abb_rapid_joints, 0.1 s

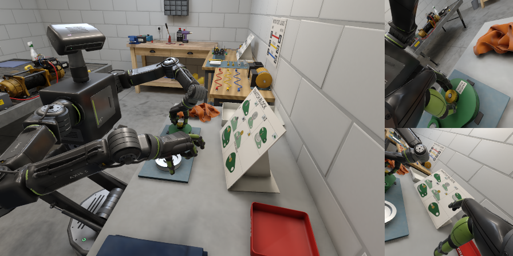R joints 82 75 -66 101 116 -47 -28, 521 -279 183, 32 32 -89, 62 65 45, 96, tips 15 -12 123, 24 105 124, 6 106 125, -10 40 66, -22 39 60. L joints 106 20 -107 82 127 -112 -144, 416 127 73, 0 0 -100, 90 -43 0, 34, tips 15 -24 124, 23 -73 125, 6 -73 125, -10 -40 65, -21 -39 59. Torso joints 276. Base. Camera 608 -769 575, -12 86 -50, 99 15 2
T_ROB_R: MoveAbsJ [81.8,74.7,-65.6,100.6,115.8,-47.0,-27.5], vmax, fine, tool0;
T_ROB_R: g_MoveTo 96.0;
T_ROB_R: Set_thumb [15.1,-12.3,123.0];
T_ROB_R: Set_index [24.0,105.4,124.4];
T_ROB_R: Set_middle [6.1,106.3,125.3];
T_ROB_R: Set_ring [-9.7,39.7,66.4];
T_ROB_R: Set_little [-21.6,39.4,59.8];
T_ROB_L: MoveAbsJ [105.5,19.6,-107.1,81.8,127.2,-111.8,-144.2], vmax, fine, tool0;
T_ROB_L: g_MoveTo 34.5;
T_ROB_L: Set_thumb [15.2,-23.5,123.9];
T_ROB_L: Set_index [23.3,-73.0,125.0];
T_ROB_L: Set_middle [6.2,-73.0,125.0];
T_ROB_L: Set_ring [-9.9,-40.2,65.2];
T_ROB_L: Set_little [-21.2,-39.4,58.8];
Set_torso [275.9];
Set_base [0.0,0.0,0.0];

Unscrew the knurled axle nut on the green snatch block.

T_ROB_R: Set_thumb [14.9,-12.0,123.1];
T_ROB_R: Set_index [24.1,105.4,124.3];
T_ROB_R: Set_middle [6.0,106.3,125.3];
T_ROB_R: Set_little [-21.5,39.4,59.7];
T_ROB_L: MoveAbsJ [105.5,19.5,-107.1,81.7,127.2,-111.8,-144.2], vmax, fine, tool0;
T_ROB_L: g_MoveTo 13.1;
T_ROB_L: Set_thumb [15.3,-27.8,124.2];
T_ROB_L: Set_index [23.3,-64.5,125.3];
T_ROB_L: Set_middle [6.2,-63.9,125.3];
T_ROB_L: Set_ring [-10.0,-39.8,66.4];
T_ROB_L: Set_little [-20.6,-39.4,59.7];
